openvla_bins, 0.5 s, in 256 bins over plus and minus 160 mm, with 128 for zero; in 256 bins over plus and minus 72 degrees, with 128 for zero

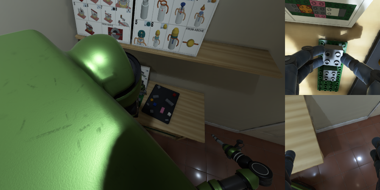R 587 333 675, 43 -3 90, 83 40 -38, 126, tips 0 -75 146, 12 74 147, -12 74 147. L -15 -21 1060, 0 51 86, 95 26 -16, 25, tips 0 21 144, 12 -21 146, -12 -21 146. Base. Head 58 59. Camera 1805, 0 -51 -86

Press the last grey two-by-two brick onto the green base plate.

128 128 128 128 128 128 255 128 128 128 128 128 128 128 128 128 128 133 136 128 128 128 21 128 128 128 128 128 128 128 128 128 128 128 128 128 128
